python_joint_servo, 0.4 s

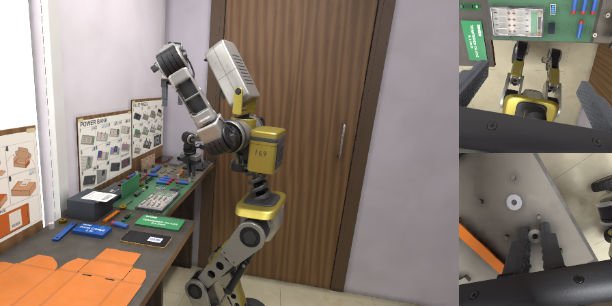R joints 79 51 -95 111 -106 90 -20, 396 -246 17, -3 -19 -98, -99 15 0, 14. L joints 152 21 -110 89 -34 99 -118, 335 69 420, 0 0 -100, 0 -100 0, 110. Torso joints 368. Base. Camera -343 1161 515, 34 -91 -23, -93 -37 7
right.servo_j([1.375, 0.895, -1.663, 1.931, -1.843, 1.572, -0.352])
right.gripper.move(0.014)
left.servo_j([2.648, 0.368, -1.916, 1.547, -0.595, 1.728, -2.065])
left.gripper.move(0.110)
torso.move(0.368)
base.move(0.000, 0.000, 0.000)

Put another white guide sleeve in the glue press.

right.servo_j([1.461, 0.934, -1.604, 1.953, -1.753, 1.666, -0.394])
right.gripper.move(0.009)
